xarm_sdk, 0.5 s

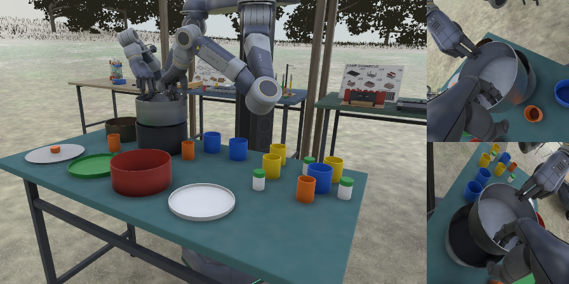R 367 -128 223, 3 -15 -99, -18 97 -15, 30, tips 15 24 124, 25 69 125, 6 69 125, -10 40 66, -22 39 60. L 329 95 225, -2 15 -99, -16 98 15, 31, tips 15 -24 124, 24 -70 125, 7 -70 125, -10 -40 66, -21 -39 60. Base. Camera 806 1032 426, -53 -79 -32, -83 55 0
right.set_servo_cartesian([367.4, -127.7, 223.5, -171.4, 0.2, -169.7])
right.set_gripper_position(267)
right.move_thumb(15.2, 24.1, 123.9)
right.move_index(24.6, 69.4, 125.3)
right.move_middle(6.5, 69.2, 125.3)
right.move_ring(-10.2, 40.3, 65.8)
right.move_little(-21.6, 39.1, 59.7)
left.set_servo_cartesian([328.7, 95.2, 224.6, 171.4, 0.1, -170.7])
left.set_gripper_position(270)
left.move_thumb(15.2, -24.1, 123.9)
left.move_index(24.0, -69.6, 125.4)
left.move_middle(6.6, -69.6, 125.2)
left.move_ring(-10.0, -39.9, 65.6)
left.move_little(-21.5, -38.9, 59.9)
base.move(0.0, 0.0, 0.0)

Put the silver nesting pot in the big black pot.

right.set_servo_cartesian([371.0, -138.8, 222.9, -170.1, 0.1, -170.1])
right.set_gripper_position(136)
right.move_thumb(15.3, 24.0, 123.9)
right.move_index(20.7, 42.6, 115.3)
right.move_middle(4.9, 55.1, 120.2)
right.move_ring(-10.2, 40.4, 65.7)
right.move_little(-21.1, 39.9, 59.5)
left.set_servo_cartesian([329.6, 105.4, 223.1, 169.9, 0.2, -170.4])
left.set_gripper_position(136)
left.move_thumb(15.3, -24.0, 123.9)
left.move_index(21.2, -45.7, 116.5)
left.move_middle(5.6, -51.8, 117.6)
left.move_little(-21.2, -38.9, 60.0)
base.move(-2.3, -4.3, -1.2)
